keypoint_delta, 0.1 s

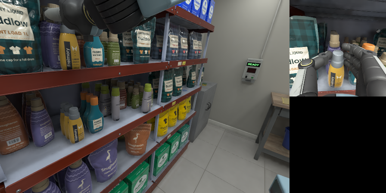R -256 -61 502, -72 4 69, 69 0 72, 32, tips 0 -28 175, 30 20 176, 0 27 178, -30 30 178. Base. Camera 444, 2 35 94, 100 -6 0

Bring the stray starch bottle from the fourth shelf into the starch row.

R500494500510500510490500489t500513495i500498500m500491497r500489497 B500500500
